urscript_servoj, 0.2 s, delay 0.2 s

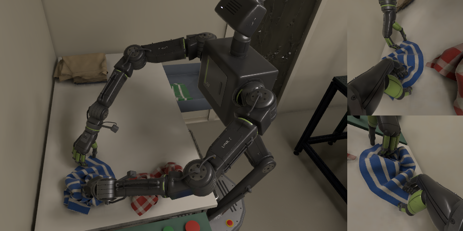R joints 81 17 -115 60 89 -24 11, 622 -49 817, 1 1 -100, 78 63 1, 37, tips 15 21 124, 21 73 125, 4 73 125, -13 74 122, -28 76 109. L joints 67 28 -84 52 111 -51 -62, 597 148 818, 1 -1 -100, -34 94 -1, 34, tips 15 -22 124, 21 -71 125, 4 -71 125, -13 -72 122, -28 -74 109. Torso joints 450. Base. Camera 584 754 1759, -29 -69 -66, -94 34 6
servoj([1.4124, 0.2888, -2.0157, 1.0458, 1.5587, -0.4137, 0.1840]) # right
rq_move(157) # right
set_thumb([0.015, 0.021, 0.124]) # right
set_index([0.021, 0.073, 0.125]) # right
set_middle([0.004, 0.073, 0.125]) # right
set_ring([-0.013, 0.074, 0.122]) # right
set_little([-0.028, 0.076, 0.109]) # right
servoj([1.1745, 0.4924, -1.4615, 0.9089, 1.9341, -0.8873, -1.0855]) # left
rq_move(165) # left
set_thumb([0.015, -0.022, 0.124]) # left
set_index([0.021, -0.071, 0.125]) # left
set_middle([0.004, -0.071, 0.125]) # left
set_ring([-0.013, -0.072, 0.122]) # left
set_little([-0.028, -0.074, 0.109]) # left
set_torso([0.450])
set_base([0.000, 0.000, 0.0000])

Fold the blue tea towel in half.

servoj([1.4019, 0.2844, -2.0135, 1.0350, 1.5591, -0.4094, 0.1775]) # right
rq_move(156) # right
set_index([0.021, 0.073, 0.126]) # right
set_middle([0.004, 0.074, 0.125]) # right
servoj([1.1671, 0.4864, -1.4589, 0.8981, 1.9335, -0.8848, -1.0936]) # left
rq_move(164) # left
set_index([0.020, -0.071, 0.125]) # left
set_middle([0.004, -0.072, 0.125]) # left
set_base([0.000, 0.000, -0.0001])
